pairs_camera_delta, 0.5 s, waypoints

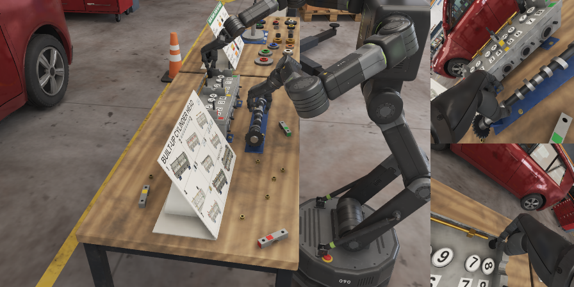R -27 -338 1787, -2 83 55, -93 -22 30, 0, tips 15 38 125, 17 51 125, 6 43 74, -10 40 67, -22 39 59. L 168 -131 1562, 1 84 55, 95 16 -27, 27, tips 15 -17 124, 15 -76 125, 6 -44 74, -10 -40 66, -21 -39 59. Base. Camera 860, -1 -84 -55

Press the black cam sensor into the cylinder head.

R: position x=+3 y=+13 z=+8 rotation rx=+0.0 ry=+0.2 rz=-0.2 grip=+1 thumb thumb_x=+3 thumb_y=+27 thumb_z=-12 index index_x=+5 index_y=-26 index_z=-13 middle middle_x=+0 middle_y=+0 middle_z=-3 ring ring_x=+0 ring_y=+0 ring_z=-4 little little_x=+1 little_y=+0 little_z=-3 | L: position x=+1 y=+0 z=-1 thumb thumb_x=+0 thumb_y=+0 thumb_z=+0 index index_x=+0 index_y=+0 index_z=+0 middle middle_x=+0 middle_y=+0 middle_z=-1 ring ring_x=+0 ring_y=+0 ring_z=+0 little little_x=+0 little_y=+0 little_z=-1 | base forward=+0 left=+0 turn_left=+0.0
